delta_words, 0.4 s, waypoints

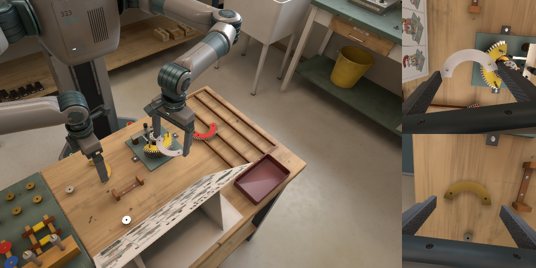R -288 767 503, 0 100 0, 65 0 -76, 128. L -38 705 561, -2 100 -4, -81 1 58, 113. Base. Camera 821, 7 76 65, 100 -9 0

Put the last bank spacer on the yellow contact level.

R right 0 L left 34 up 12 away 35 tipnear 1 ccw 50 close 6 B500500500
